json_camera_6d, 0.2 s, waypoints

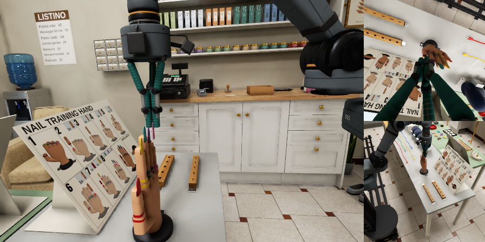R -65 2 472, 5 97 24, 80 11 -59, 3. Base. Camera 1127, -4 -97 -24
{"arm": {"position": [-0.065, 0.002, 0.472], "rotation": [0.597, -0.223, 0.771, 0.801, 0.107, -0.589], "gripper": 0.003}, "base": [0.000, 0.000, 0.000]}

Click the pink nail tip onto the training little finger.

{"arm": {"position": [-0.065, 0.002, 0.472], "rotation": [0.596, -0.219, 0.772, 0.801, 0.106, -0.589], "gripper": 0.000}, "base": [0.000, 0.000, 0.000]}
